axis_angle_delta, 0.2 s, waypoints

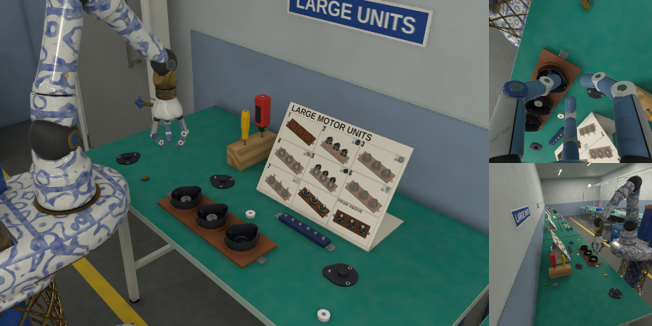R 414 57 181, -1 0 -100, 100 -2 -1, 32, tips 0 -24 146, 21 12 146, -21 12 147. Base. Camera -301 -1019 871, 59 62 -51, 73 -69 1

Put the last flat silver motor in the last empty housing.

position: 0.0 0.0 0.0; rotation: 0.24 -0.89 0.38 0.4; gripper: 3.1; thumb: 0.0 0.0 0.0; index: 0.0 0.0 0.0; middle: 0.0 -0.1 -0.1
base: 0.3 0.0 0.0
